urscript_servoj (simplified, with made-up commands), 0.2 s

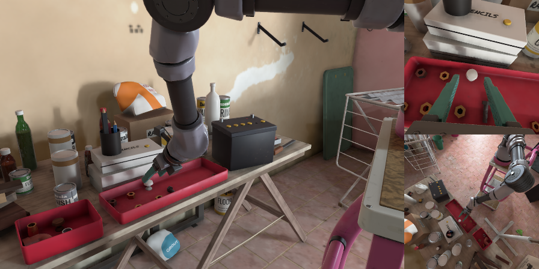R joints -24 81 -32 99 164 42 37, 906 -151 62, 69 -16 -71, -22 -97 0, 50. Camera 325 487 502, 50 -80 -34, -84 -54 0
servoj([-0.4194, 1.4117, -0.5590, 1.7308, 2.8549, 0.7278, 0.6460])
rq_move(96)

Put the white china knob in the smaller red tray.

servoj([-0.4237, 1.4796, -0.5848, 1.6515, 2.8533, 0.7036, 0.7080])
rq_move(128)
